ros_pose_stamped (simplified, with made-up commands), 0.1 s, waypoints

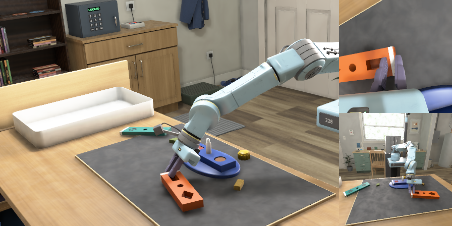R 861 -65 845, 59 -17 -79, -27 -96 0, 16. Camera 1510 968 1437, -51 -80 -33, -82 56 -8
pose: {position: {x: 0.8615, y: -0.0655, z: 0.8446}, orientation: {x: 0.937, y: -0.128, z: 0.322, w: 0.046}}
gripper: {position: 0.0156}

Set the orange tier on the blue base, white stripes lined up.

pose: {position: {x: 0.8604, y: -0.0649, z: 0.8730}, orientation: {x: 0.936, y: -0.127, z: 0.324, w: 0.044}}
gripper: {position: 0.0000}
